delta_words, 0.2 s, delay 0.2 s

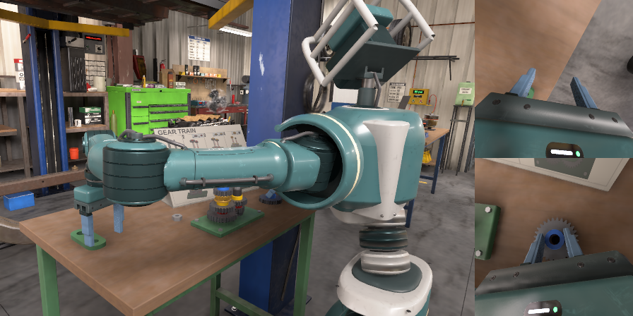R 149 411 1225, -55 81 19, 31 -1 95, 38. L -289 348 697, 0 100 1, -47 0 -88, 70. Base. Camera 1305, 1 22 98, 100 -4 0

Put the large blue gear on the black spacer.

R left 12 up 53 near 18 tipaway 0 close 11 L right 0 B500500500
